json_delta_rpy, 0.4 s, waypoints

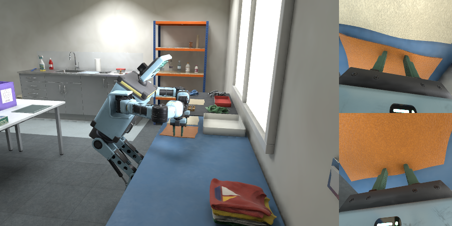R 440 -122 16, 1 0 -100, 100 -4 1, 45. L 443 101 16, 1 0 -100, 100 -2 1, 45. Base. Camera 673 -1839 662, -16 95 -27, 98 18 2

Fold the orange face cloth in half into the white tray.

{"right": {"position": {"x": 0.2, "y": 0.0, "z": -3.9}, "rotation": {"roll": 0.0, "pitch": 0.5, "yaw": 0.0}, "grip": 0.35}, "left": {"position": {"x": 0.1, "y": 0.1, "z": -3.8}, "rotation": {"roll": 0.0, "pitch": 0.1, "yaw": 0.0}, "grip": 0.35}, "base": {"forward": -0.1, "left": -0.2, "turn_left": 0.0}}
